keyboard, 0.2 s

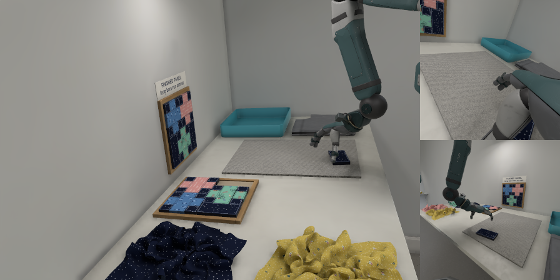R 337 452 1147, -42 91 -1, -17 -7 98, 96, tips 16 -24 116, 22 118 117, 4 118 118. Base. Camera 518, -3 30 95, 99 10 0

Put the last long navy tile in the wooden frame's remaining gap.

> d37 f8 w24 k1 e8 j2
